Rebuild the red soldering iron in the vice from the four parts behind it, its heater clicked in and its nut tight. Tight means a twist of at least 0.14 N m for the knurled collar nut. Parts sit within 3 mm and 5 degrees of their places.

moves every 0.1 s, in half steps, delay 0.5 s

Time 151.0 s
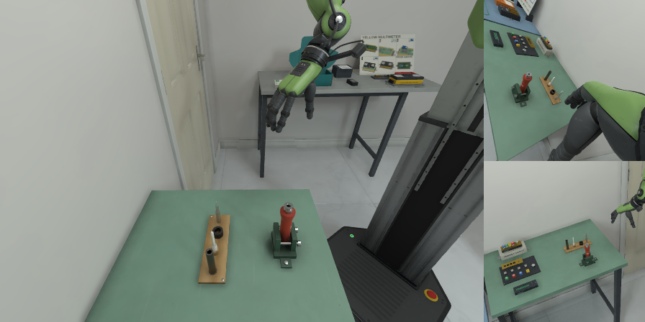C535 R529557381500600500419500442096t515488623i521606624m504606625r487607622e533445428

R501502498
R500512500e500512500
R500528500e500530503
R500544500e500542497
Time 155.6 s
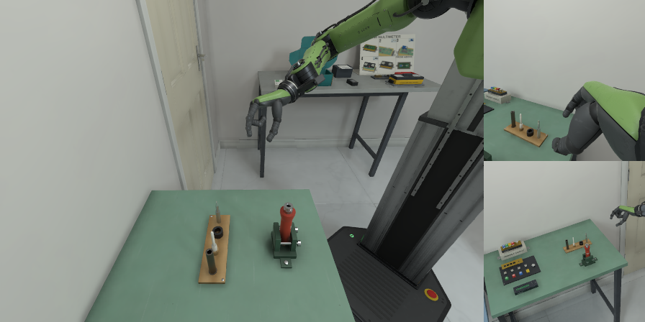C535 R505566381474576440407464495023t515520624i516573625m506543574r490540566e577537474

R432538428510514480500t501517495i502483495m500500497r500500498
R441540420513508474500t500504499i500496499m500501500r500499500
R454540413512502471500t501512496i501488496m500500498r500500498
R468540408514496470500t499491503i498509503m500500502r500500501
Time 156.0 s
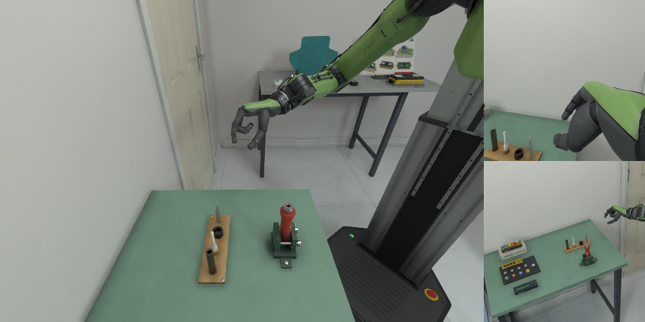C535 R492570375463573443408462512015t515526624i515568625m506543574r490540566e581559450

R480534405514490470500
R492528404514486473500
R499520418510486477500
R502512443507490485500
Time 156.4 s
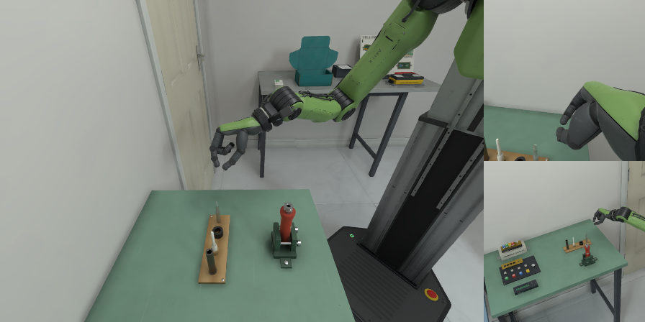C535 R479579359470582452405476518000t515536622i516557623m506544573r490540565e573566418

R504506470505494491500i500501500
hold
R501500498
hold
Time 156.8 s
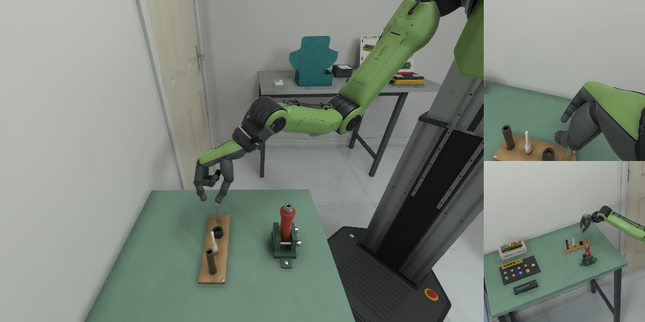C535 R477586339491591459401495509010t515529624i515564625m506544575r490540566e565560396

hold
R501510496
R499524492500498500500
R500536487500496500500
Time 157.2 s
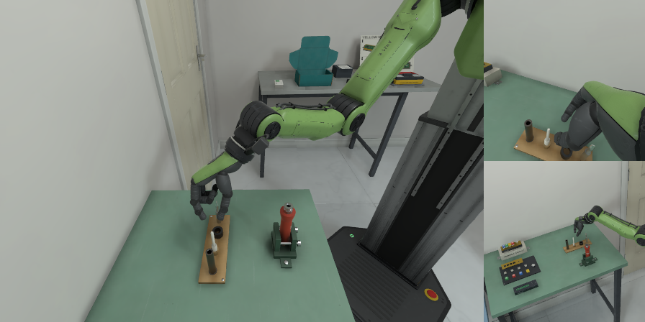C535 R478587333498592461400500505011t515528624i515565625m506544575r490540566e563558392

R499544482500494500500
R500548480
R499548482499496502500
R500538487499496502500
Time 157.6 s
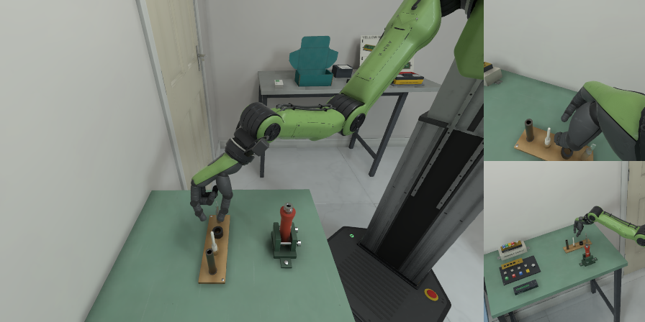C535 R478590332499592461400500504011t515528624i515565625m506544575r490540566e564558391

R500526490
R499512494500498500500
hold
hold
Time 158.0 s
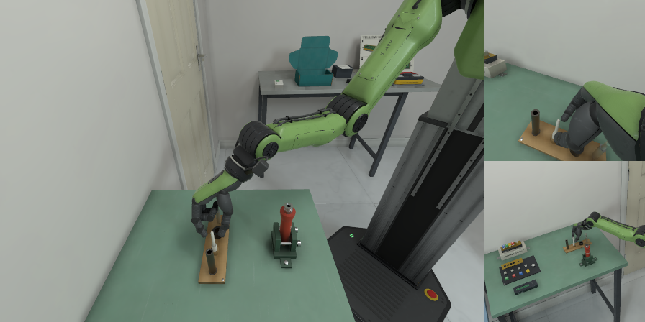C535 R478599328500592461400500501011t515528624i515565625m506544575r490540566e564557389

R502500501
hold
hold
Rt500505500i500496500
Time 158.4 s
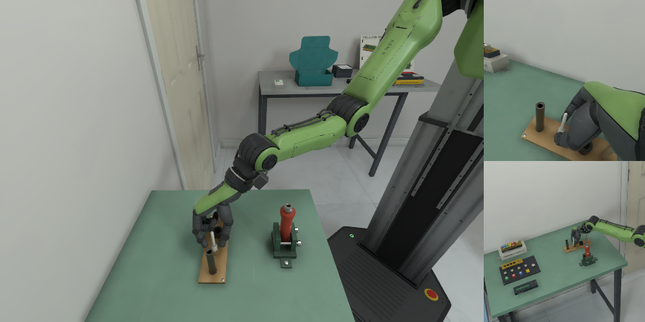C535 R478603327500592461400500499011t515528624i515565625m506544575r490540566e564557388

Ri500495500
Rt500505500
Rt500505500i500495500
Rt500504500i500495500
Rt500505500i500495500
Rt500505500i501495500
Rt500503500i501494500
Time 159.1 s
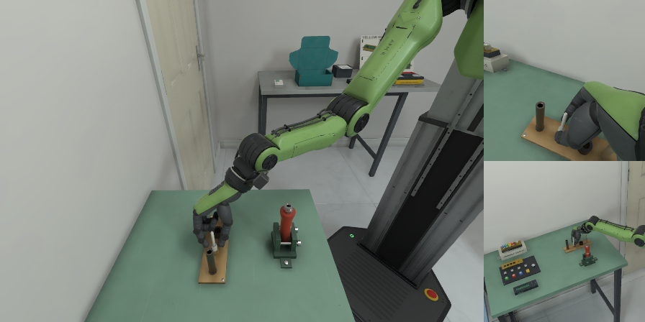C535 R478603327500592461400500499005t515532624i515561625m506544574r490540566e564557388

R500502500t501503499i501496499m500500499
Rt501508497i501492497m500500497r500500498
Rt501512495i501489495r500500497
Ri502489495m500500497r500500497
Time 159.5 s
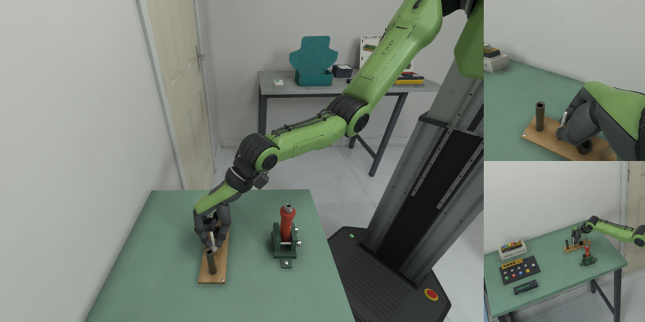C535 R478603327500592461400500499000t515537625i516556626m506544574r490540566e564557388

R500498500t501513496i502488496m500500497r500500497
R500488500i502488496m500500497r500500497
R502474501m500500497r500500497
R506456502t502513496i502487495m500500497r500501497
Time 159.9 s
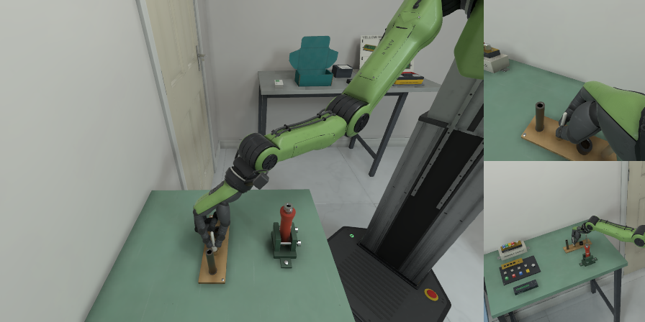C535 R478603327500592461400500499000t515537625i516554626m506544573r490540565e564557388

R516442502m500500497r500501497
R529426502m500500497
R542416502500498500500m500500497r500501498
R550410504500496500500
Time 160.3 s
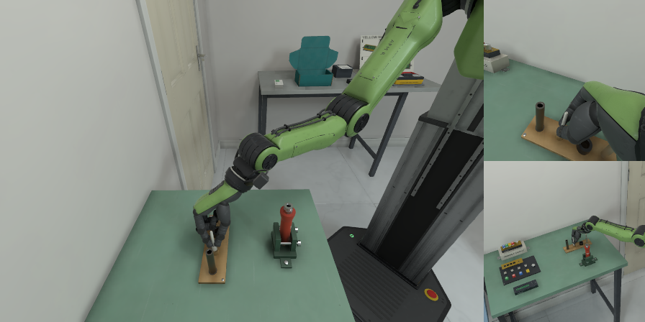C535 R478601327500592461400500499000t515539624i516554626m506544569r490540561e564557388

R558412505500494500500
R569422506501492498500m500501499r500501499
R579434506501490498500
R586456507501488498500
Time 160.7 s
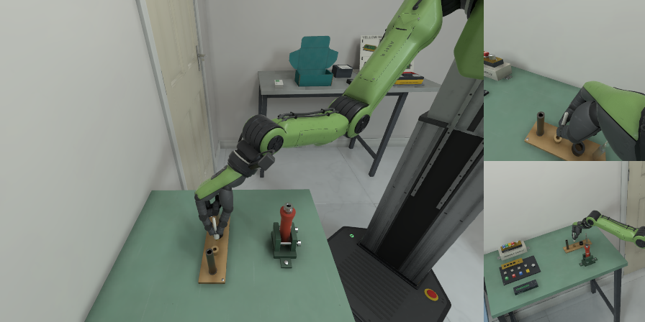C535 R482588328500592461400500499000t515539624i516554626m507544565r490541557e567559390

R589478507501486498500
R580496505501486498500
R566504504500488500500
R549508503500490500500
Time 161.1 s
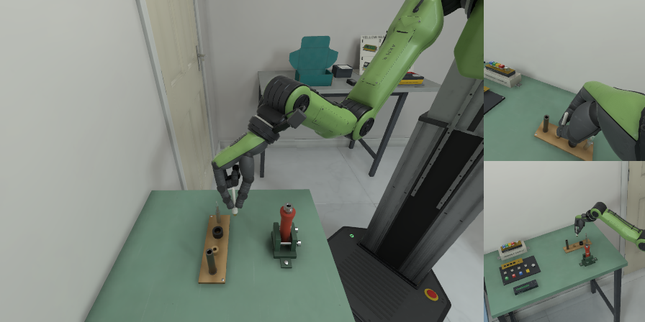C535 R495571330501592461400499495000t515539624i516554626m507544563r490543556e572562390

R534506502
R518504499
R507502498501498498500
hold
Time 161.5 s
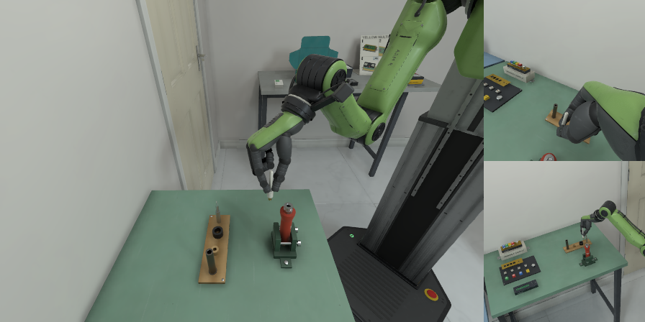C535 R510566332505592462401499487000t515539624i516554626m507545563r490543556e579566391

R498500499
hold
hold
R501506496502498501500
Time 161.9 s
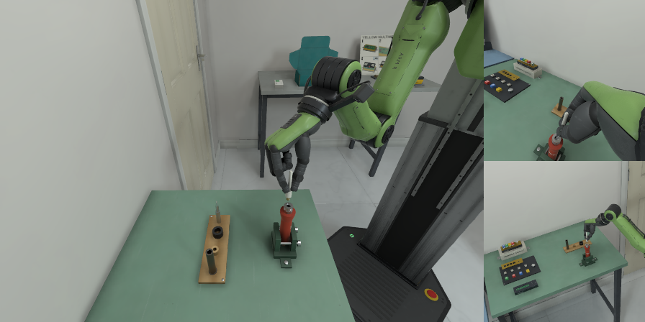C535 R518568333506592462402499482000t515539624i516554626m507545563r490543556e586568391

R502514494500494503500
R502520494500494503500
R502520497502496501500
R501518498
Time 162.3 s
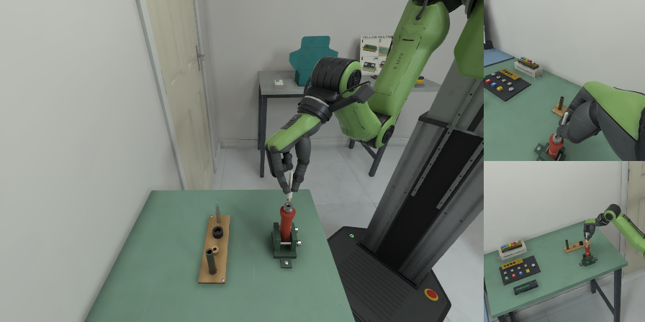C535 R518568333507592462402500482000t515539624i516554626m507545563r490543556e585568391

R500514500
Rt503513496
hold
hold
